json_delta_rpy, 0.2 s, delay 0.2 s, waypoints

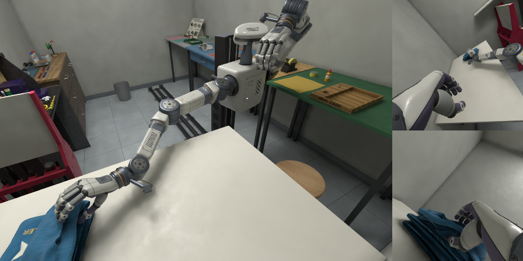R 336 -1032 884, 16 -87 -47, 10 -46 88, 44, tips 14 18 125, 21 76 126, 4 76 125, -13 77 122, -27 79 109. L 370 -306 1143, 5 -25 -97, -13 96 -25, 22, tips 15 -28 124, 21 -66 125, 4 -65 125, -13 -67 121, -28 -68 109. Base. Camera 777 -917 1362, -66 48 -58, 61 79 -5

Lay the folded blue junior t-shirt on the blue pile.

{"right": {"position": {"x": 2.5, "y": 15.4, "z": 0.7}, "rotation": {"roll": 0.2, "pitch": -0.4, "yaw": 0.4}, "grip": 0.46, "thumb": {"thumb_x": 0.1, "thumb_y": -0.3, "thumb_z": 0.0}, "index": {"index_x": 0.0, "index_y": 0.1, "index_z": 0.0}, "middle": {"middle_x": 0.0, "middle_y": 0.1, "middle_z": 0.0}, "ring": {"ring_x": 0.0, "ring_y": 0.2, "ring_z": 0.0}, "little": {"little_x": 0.0, "little_y": 0.6, "little_z": 0.0}}, "left": {"position": {"x": 0.1, "y": -0.3, "z": -0.2}, "rotation": {"roll": -0.1, "pitch": -0.5, "yaw": 0.0}, "grip": 0.24, "thumb": {"thumb_x": 0.1, "thumb_y": 0.6, "thumb_z": 0.2}, "index": {"index_x": 0.0, "index_y": -0.6, "index_z": 0.4}, "middle": {"middle_x": 0.0, "middle_y": -0.1, "middle_z": 0.0}, "ring": {"ring_x": 0.0, "ring_y": -0.1, "ring_z": 0.0}, "little": {"little_x": 0.1, "little_y": 0.5, "little_z": -0.1}}}
